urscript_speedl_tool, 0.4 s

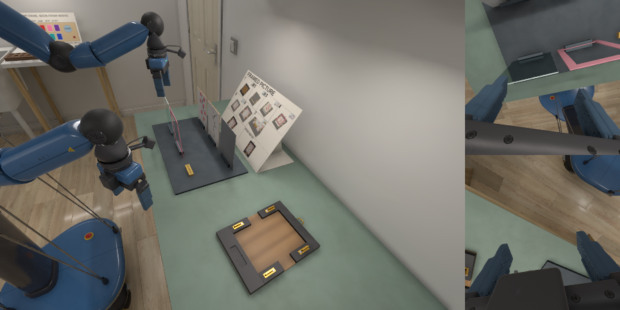R -245 475 365, 2 100 1, -90 1 43, 94. L -260 376 839, 2 100 0, 1 0 -100, 94. Base. Camera 624, 4 65 76, 100 -5 0

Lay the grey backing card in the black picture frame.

speedl(in_tool([0.000, 0.000, 0.000, 0.00, 0.00, 0.00]), a=5) # right
rq_move(0) # right
speedl(in_tool([0.000, 0.000, 0.000, 0.00, 0.00, 0.00]), a=5) # left
rq_move(0) # left
set_base([0.037, -0.012, 0.000])
